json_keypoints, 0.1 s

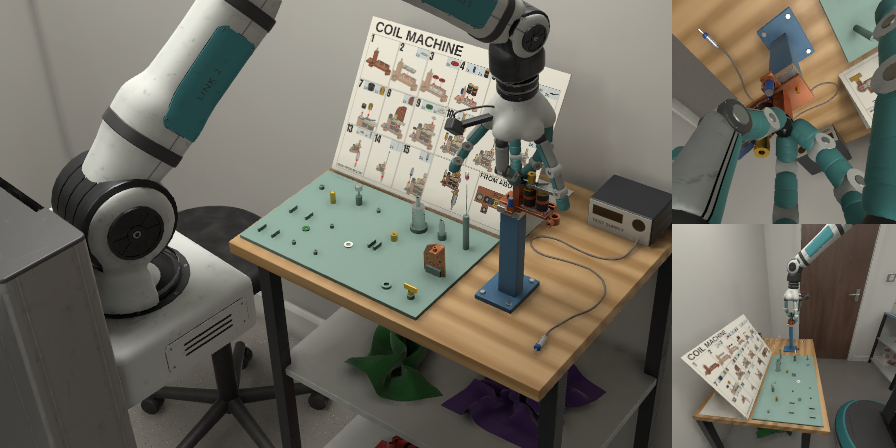R 671 -121 235, 9 1 -100, 99 13 9, 7, tips 0 -11 146, 94 -31 143, 9 8 146, -5 10 146, -89 -29 145. Base. Camera -444 -944 1162, 54 60 -59, 71 -70 -6
{"arm": {"points": [659.9, -122.0, 354.8, 657.3, -122.9, 234.0, 683.8, -119.3, 236.4], "thumb": [0.0, -11.1, 145.5], "index": [94.1, -30.8, 143.3], "middle": [9.1, 7.6, 146.2], "ring": [-4.6, 10.4, 146.2], "little": [-89.0, -29.2, 145.5]}, "base": [0.0, 0.0, 0.000]}

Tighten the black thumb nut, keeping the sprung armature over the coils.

{"arm": {"points": [664.6, -121.1, 356.9, 658.4, -122.3, 235.8, 692.8, -117.7, 239.0], "thumb": [0.0, 14.7, 125.9], "index": [93.7, -30.8, 143.5], "middle": [-13.9, -8.4, 126.2], "ring": [8.7, -13.2, 126.3], "little": [-89.4, -29.3, 145.0]}, "base": [0.2, 0.0, 0.000]}
